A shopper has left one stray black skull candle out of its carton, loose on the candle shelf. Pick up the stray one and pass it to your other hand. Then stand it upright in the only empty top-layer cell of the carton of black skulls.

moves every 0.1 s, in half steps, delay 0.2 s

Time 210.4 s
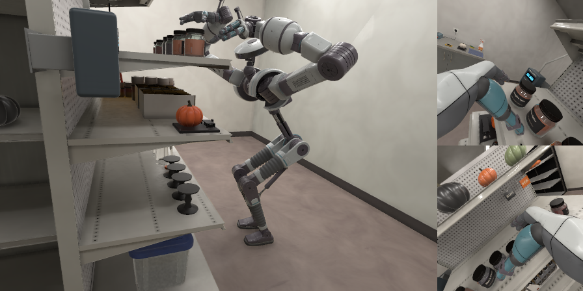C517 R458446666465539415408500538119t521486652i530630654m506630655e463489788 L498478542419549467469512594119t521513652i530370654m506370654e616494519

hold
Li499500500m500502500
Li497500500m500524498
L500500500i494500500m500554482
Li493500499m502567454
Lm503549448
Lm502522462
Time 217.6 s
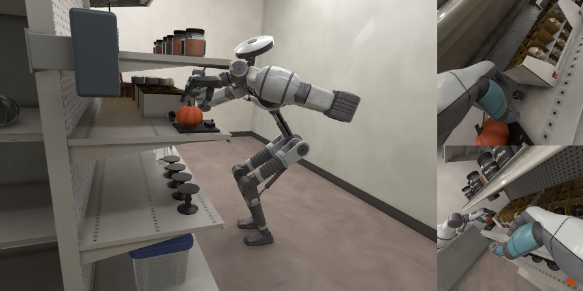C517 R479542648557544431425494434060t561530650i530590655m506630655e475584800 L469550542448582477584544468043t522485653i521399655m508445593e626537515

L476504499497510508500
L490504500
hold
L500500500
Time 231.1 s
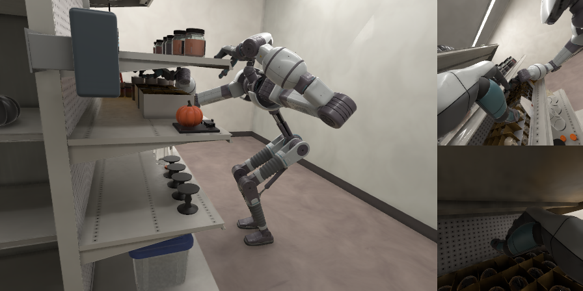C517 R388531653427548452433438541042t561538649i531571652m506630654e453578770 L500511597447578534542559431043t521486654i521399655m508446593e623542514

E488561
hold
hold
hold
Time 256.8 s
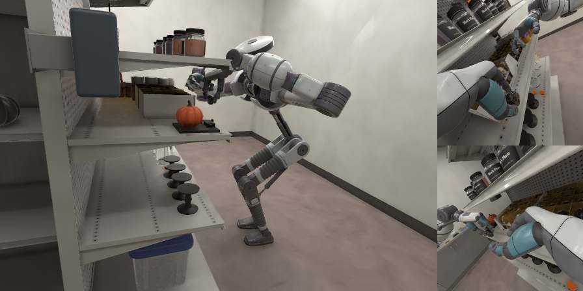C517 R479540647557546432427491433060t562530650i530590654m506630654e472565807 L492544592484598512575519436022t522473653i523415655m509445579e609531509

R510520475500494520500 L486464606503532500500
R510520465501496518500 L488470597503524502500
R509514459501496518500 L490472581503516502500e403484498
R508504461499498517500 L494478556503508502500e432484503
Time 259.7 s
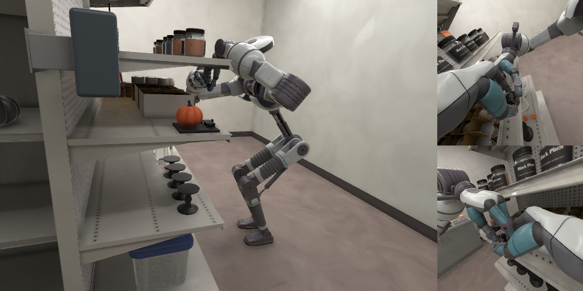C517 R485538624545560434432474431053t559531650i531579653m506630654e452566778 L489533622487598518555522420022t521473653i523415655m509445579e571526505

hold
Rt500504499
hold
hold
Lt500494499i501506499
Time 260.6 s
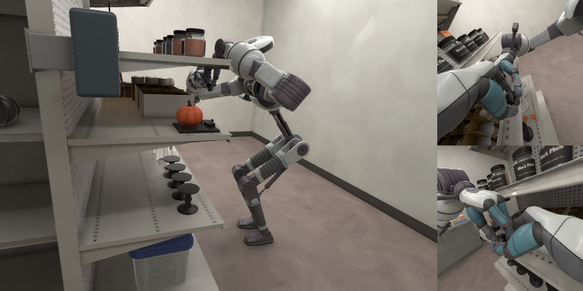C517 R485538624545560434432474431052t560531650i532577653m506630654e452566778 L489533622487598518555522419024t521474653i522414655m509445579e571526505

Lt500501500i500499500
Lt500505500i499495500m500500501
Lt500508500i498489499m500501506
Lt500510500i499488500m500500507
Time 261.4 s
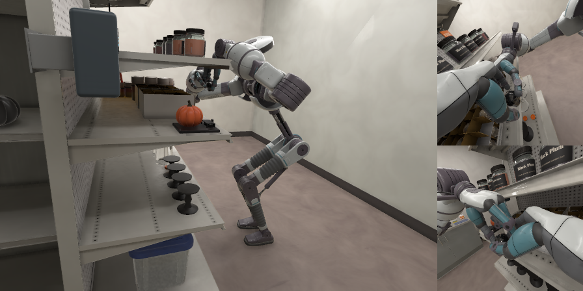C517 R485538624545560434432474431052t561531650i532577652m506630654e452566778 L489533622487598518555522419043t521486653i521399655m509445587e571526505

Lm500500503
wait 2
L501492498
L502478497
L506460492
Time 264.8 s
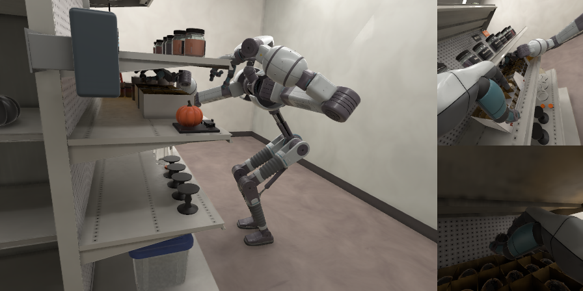C517 R388533654426546451434435537052t561531650i531576652m506630654e454575775 L501526587466593517571537439043t521486653i521399655m509445593e626535516

R500500500
hold
hold
R498512499501504493500
R498524496499506484500
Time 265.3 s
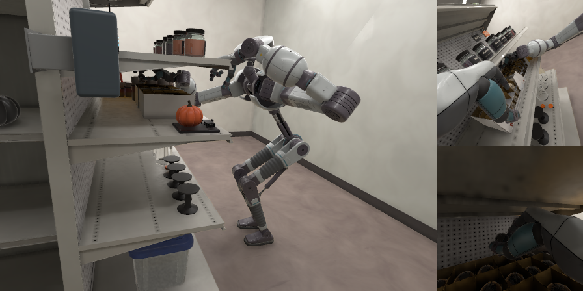C517 R388533654426546452435434537052t561531650i531576652m506630654e454575775 L501526587466593517571537439043t521486653i521399655m509445593e626535516

R498530496497506478500
R498526499496504476500e494502482
R500520500494504478500e493498489
R502514501495502484500
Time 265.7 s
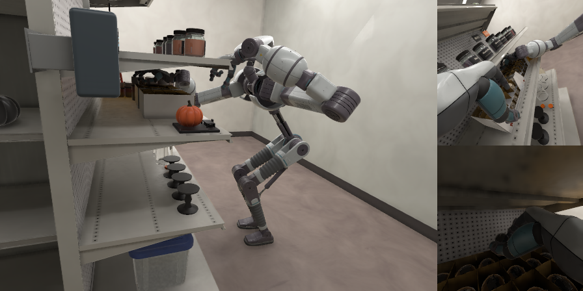C517 R388539653431556454428444541052t561531650i531576652m506630654e453577771 L501526587466593517571537439043t521486653i521399655m509445593e626535516

R503512500497502488500
R500512500
R498508499500502497500
R499504502
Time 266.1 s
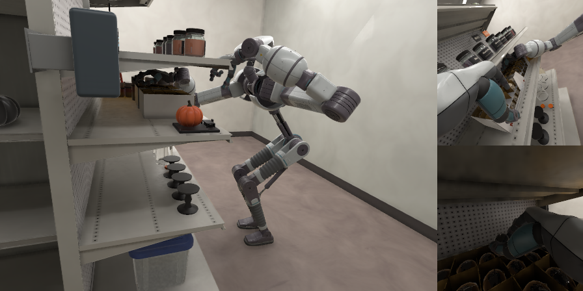C517 R388542653436560453423452543052t561531650i531576652m506630654e452577769 L501526587466593517571537439043t521486653i521399655m509445593e626535516

hold
hold
Rt501499500i500503500
Rt501501500
Ri499503500
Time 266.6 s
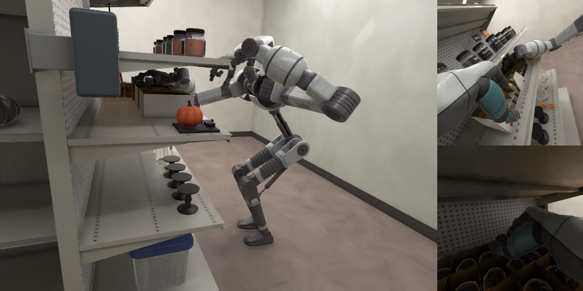C517 R388543654436561453424452544052t561531650i531576652m506630654e453577769 L501526587466593517570537439043t521486653i521399655m509445593e626535516

Rt501502500i499503500
Rt501501499i499504500
Ri500505501
Rt499500500i500501501
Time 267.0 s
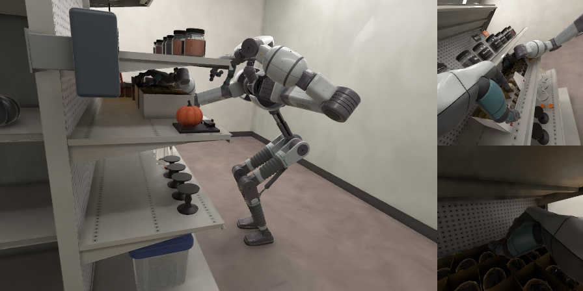C517 R388543654436561453424452544053t562532650i531581652m506630654e453577769 L501526587466593517571537439043t521486653i521399655m509445593e626535516

Ri500499501
hold
Ri499500501
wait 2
R509494502498500503500i500501500
R518486506497498508500
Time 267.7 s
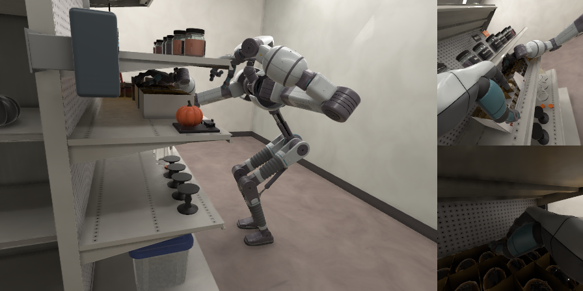C517 R388543654436561453424452544054t562532650i530583654m506630654e453577769 L501526587466593517571537439043t521486653i521399655m509445593e626535516

R531480512497496513500
R544476519496490515500e518498542
R554484522497480510500e530498566
R559492528499470504500e542494586
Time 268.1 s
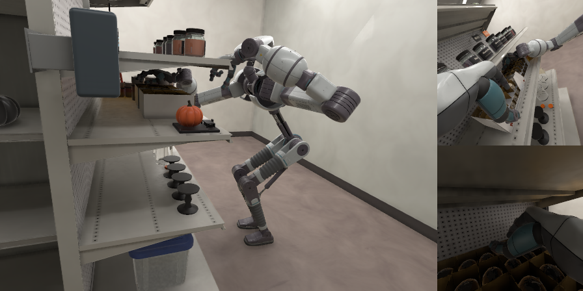C517 R394539656433554450426447542054t562532650i530584654m506630654e455578774 L501526587466593517570537439043t521486653i521399655m509445593e626535516

R561500529500464500500e552492599
R561502529500464500500e557484603
R560500527500464500500e560478602
R560500527498462499500e565472599
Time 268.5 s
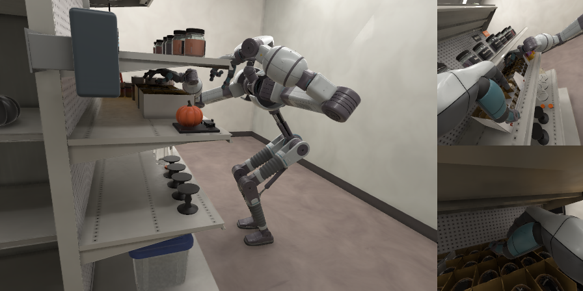C517 R406538661444553436420446525055t562532650i530584654m506630654e464576792 L501526587466593517570537439043t521486653i521399655m509445593e627535516

R560500527498462499500e569466597
R559500528498462499500
R559500528500462500500
R558500527501462498500
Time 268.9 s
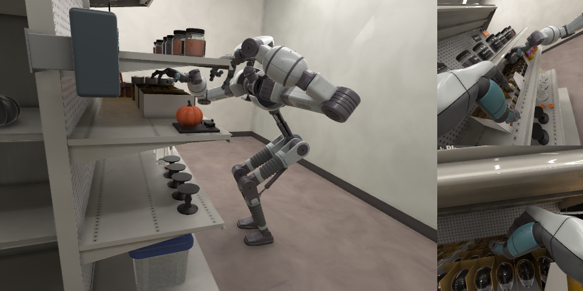C517 R420538665462553424416446504055t562532650i530584654m506630654e478570812 L501526587466593517570537439043t521486653i521399655m509445593e626536516

R559502525501462498500
R557500524498464499500
R547498521498470499500
R535498517498478499500
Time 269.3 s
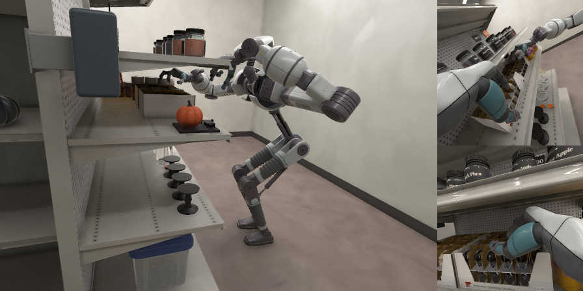C517 R433538670483553417418446482055t562532650i530584654m506630654e492559827 L501526587466593517570537439043t521486653i521399655m509445593e626536516

R518500509498486499500
hold
hold
R498500499501500498500
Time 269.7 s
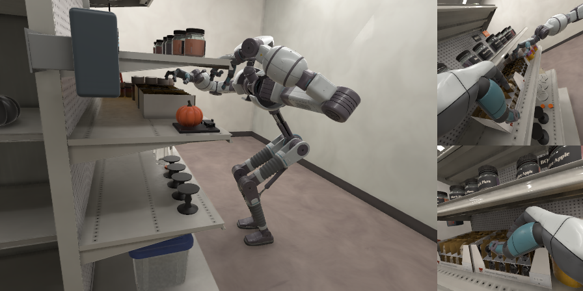C517 R438538672492552415420446474055t562532650i530584654m506630654e498553831 L501526587466593517570537439043t521486653i521399655m509445593e626535516

R500500500
hold
Rt501495500i500497500
Rt501508499i501497500
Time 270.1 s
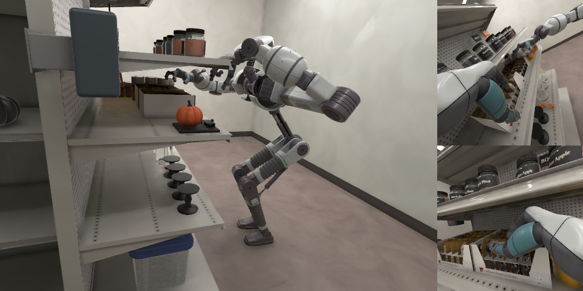C517 R438538672493553415420447474055t562532650i530584654m506630654e498553831 L501526587466593517570537439043t521486653i521399655m509445593e626535516

Rt501508499i501497500
Ri501497500
Rt501505499i500497500
Rt501503500i500497500
Ri500497500
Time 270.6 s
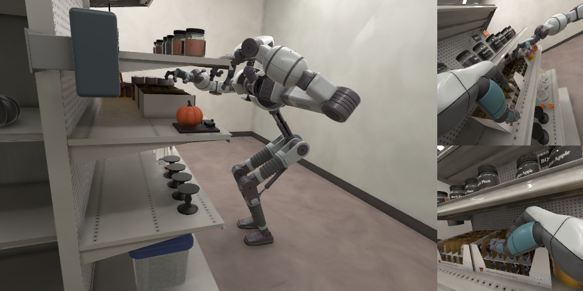C517 R438538672493553415420447474046t563539649i531580654m506630654e498553831 L501526587466593517571537439043t521486653i521399655m509445593e626535516

Ri500497500
Rt501500500i500497500
Rt501499500i500497500
Ri500497500
Rt501499500i500496500
Ri499496499
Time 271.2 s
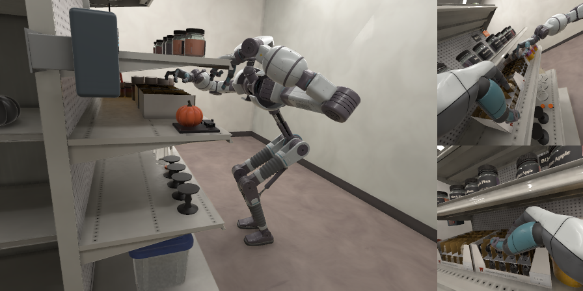C517 R438538672493553415420446474041t564541649i531574654m506630654e498553831 L501526587466593517571537439043t521486653i521399655m509445593e626535516

R497498498500502500500i499495499
R485494491500508503500t501500500i499494498e481510488
R468488480500516503500
R445488467502526501500i500495498
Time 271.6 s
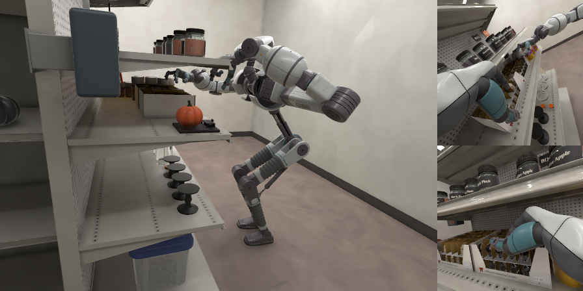C517 R437537672491553416420446475039t565540649i530569654m506630654e496554830 L501526587466593517571537439043t521486653i521399655m509445593e626535516

R425490457502532501500t501500500i500496499
R413496452502536501500e404564402
R411502451500540503500t501499500e407560392
R412504450500540503500e413556387
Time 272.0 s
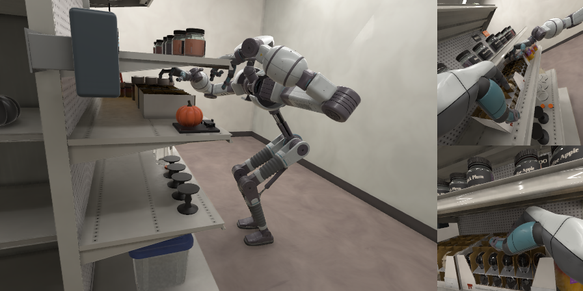C517 R424535665476553419417446489036t566540649i530563652m506630654e480565815 L501526587466593517571537439043t521486653i521399655m509445593e626535516

R414504448500540503500e418548381
R415504449502538501500t501500500e427536379
R418508452502538501500e434526383
R429510458503536500500e444516393
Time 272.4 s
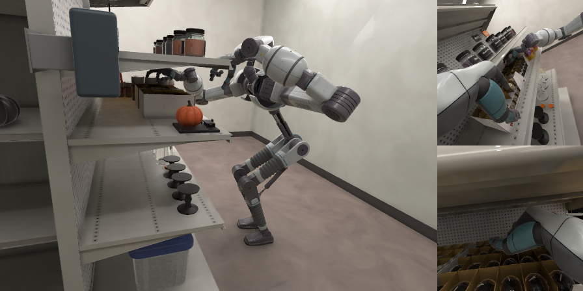C517 R406536656455553429417445511036t567539649i530562652m506630654e463574792 L501526587466593517571537439043t521486653i521399655m509445593e626535516

R441514465504532498500e456510407
R457512477502524497500
R471512485502516497500
hold
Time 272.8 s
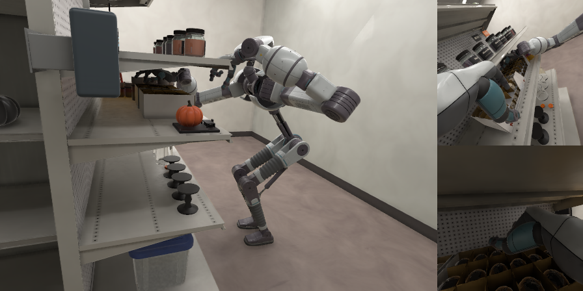C517 R391538648441555442421446528036t568540649i530562652m506630654e454576774 L501526587466593517571537439043t521486653i521399655m509445593e626535516

R494502498
R500500500
hold
R500502500
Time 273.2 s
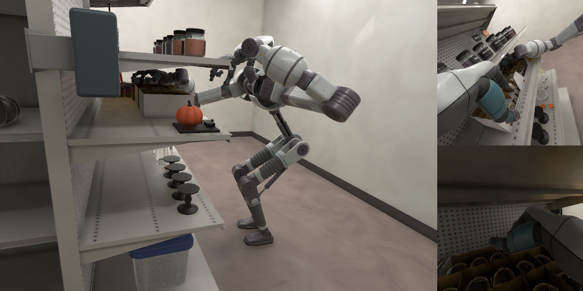C517 R388540647439557445422446532036t568540649i530562652m506630654e453577771 L501526587466593517571537439043t521486653i521399655m509445593e626535516

R496508499498500493500
R494516498494498485500
R494516498493498487500
R497512500496498492500
R499508504
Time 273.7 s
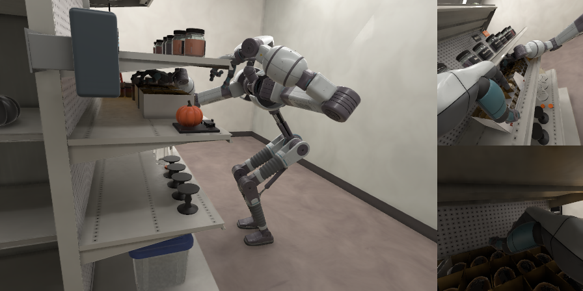C517 R388542646443559443418452533036t568540649i530562652m506630654e453578770 L501526587466593517570537439043t521486653i521399655m509445593e626535516

R499502507
R501500508
R502500507
R502502507t501500499
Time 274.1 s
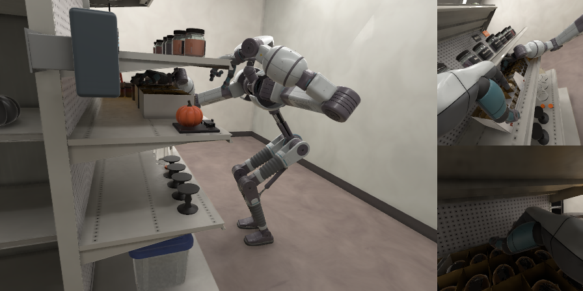C517 R388543647444559442417454533036t568540649i530563652m506630654e454579771 L501526587466593517570537439043t521486653i521399655m509445593e626535516

R499502507i500499499e501494511
R501500508
R501500508t501500500i500498499
R501494506500500503500t501500500
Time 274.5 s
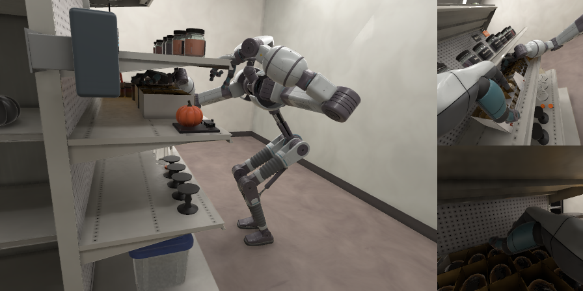C517 R388543649444559442417454533036t568540648i530563651m506630654e454578773 L501526587466593517570537439043t521486653i521399655m509445593e626535516

R502488501501500506500
R506482502504500511500i500501501
R509482502505500514500t501500500
R508488503503500512500
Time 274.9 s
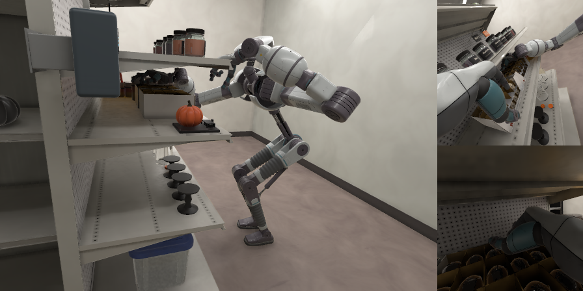C517 R388542650443558443419452532036t569540648i530561651m506630654e455578774 L501526587466593517570537439043t521486653i521399655m509445593e626535516

hold
R500500500
hold
Rt501500499i500503500
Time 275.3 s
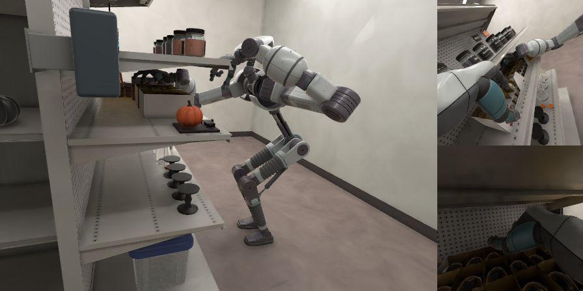C517 R389539650439555444422446531036t570540648i530563652m506630654e455578775 L501526587466593517571537439043t521486653i521399655m509445593e626535516

Ri499503500
Ri499503500
Ri500503500
Rt501500500i500503500
Ri500503500
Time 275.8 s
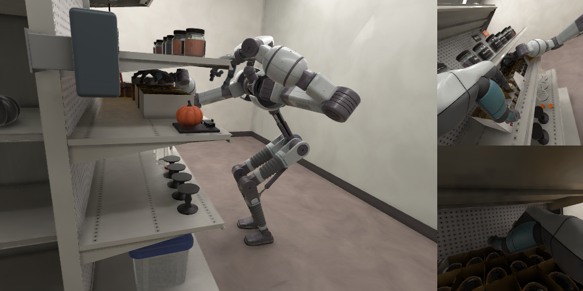C517 R389539650439555444422446531038t571540647i529566652m506630654e455578775 L501526587466593517571537439043t521486653i521399655m509445593e626535516

Ri500503500
Ri500504501
Rt501500500i500504501
Ri500504501
Ri500504500
Rt501500499i500504500
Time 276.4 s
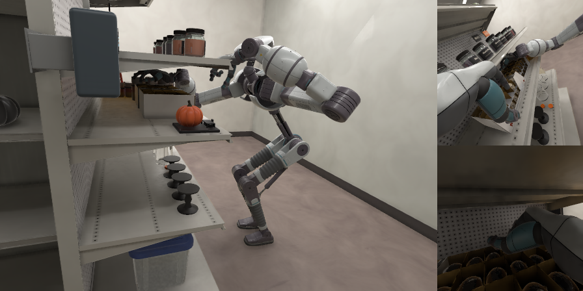C517 R389539650439555444422446531042t573539647i529573653m506630654e455578775 L501526587466593517570537439043t521486653i521399655m509445593e626535516

Ri500505501
R502500501i500506501
R511498506t501501499i500506501
R525496510500498500500i500505501e505494516
R549494518500488500500i500505501e516490541
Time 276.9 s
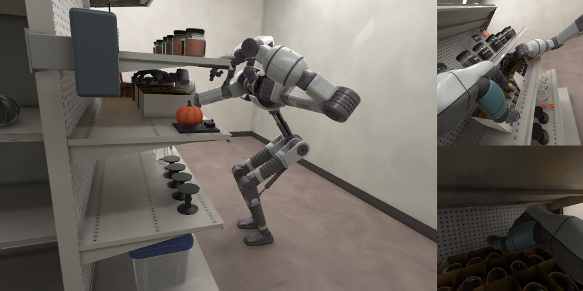C517 R389539650439555444422446531045t573540646i529579653m506630654e455578775 L501526587466593517571537439043t521486653i521399655m509445593e626535516

R569494526501478498500i500505501e531492567
R579496531501468498500t501500500i500504500e547488590
R581498533500462500500i500504500e557480600
R579500531500460500500i500504500e563474605
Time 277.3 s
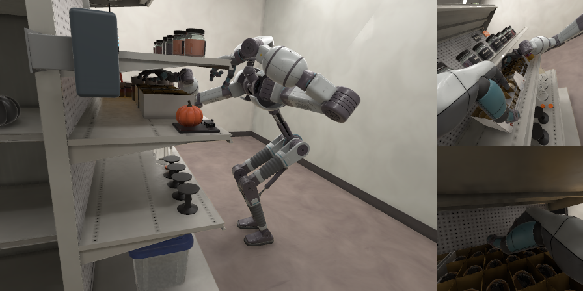C517 R401538654445556438419446523047t574541645i529586655m506630654e461576787 L501526587466593517570537439043t521486653i521399655m509445593e627535516

R579500529498460499500i501505500e565468602
R579498529498460499500i501505500
R578498530500458500500i500505500
R578498530501458498500i500504500
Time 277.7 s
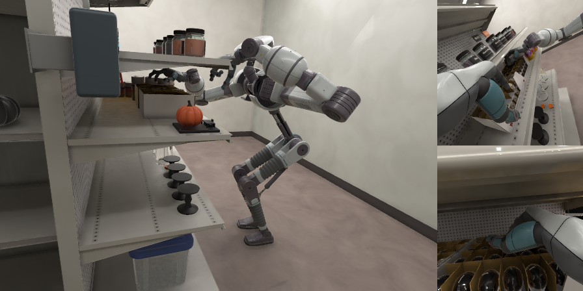C517 R418538660463556425416446501050t575540645i530591654m506630654e474570808 L501526587466593517570537439043t521486653i521399655m509445593e626536516

R579500529500458497500i500503500
R578498527498460499500t501501499
R576498526500460500500e572426571
R563498524500468500500
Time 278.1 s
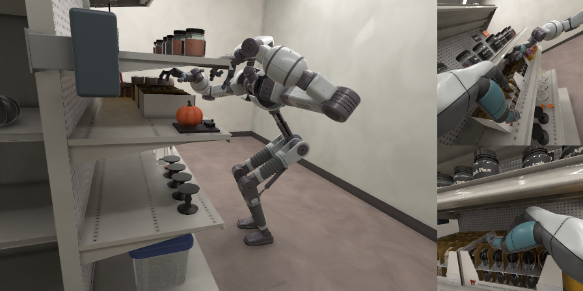C517 R435538665486556418419446477052t575540645i530596654m506630654e489559824 L501526587466593517570537439043t521486653i521399655m509445593e626536516

R545496517498476499500
R524498508
R508500503500494497500t501500500
hold
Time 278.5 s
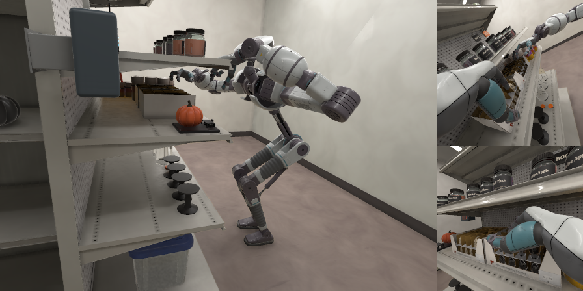C517 R448537669502556417426445461051t576541644i530596654m506630654e497549832 L501526587466593517570537439043t521486653i521399655m509445593e626535516

hold
Rt501500499
hold
hold
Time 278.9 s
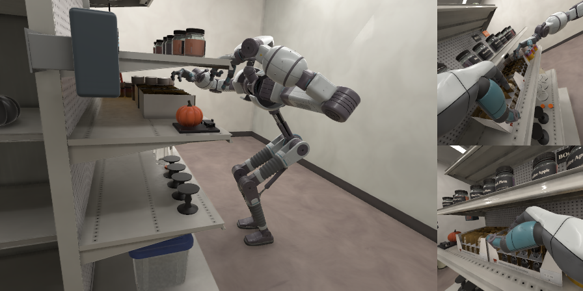C517 R448538669504556417426446460051t577541644i530596654m506630654e498549832 L501526587466593517570537439043t521486653i521399655m509445593e626535516

Rt501500500
hold
Rt501501500
hold
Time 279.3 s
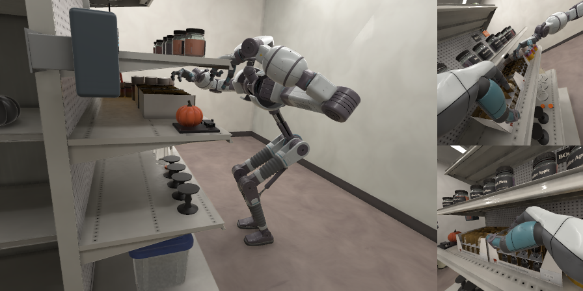C517 R448538669504556417426446460051t578541644i530596654m506630654e498549832 L501526587466593517570537439043t521486653i521399655m509445593e626535516

hold
hold
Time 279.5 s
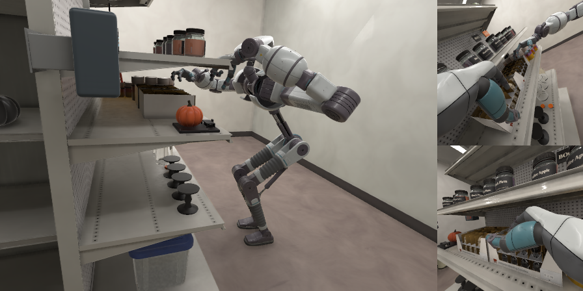C517 R448538669504556417426446460051t578542644i530596654m506630654e498549832 L501526587466593517570537439043t521486653i521399655m509445593e626535516

Rt500499500
done
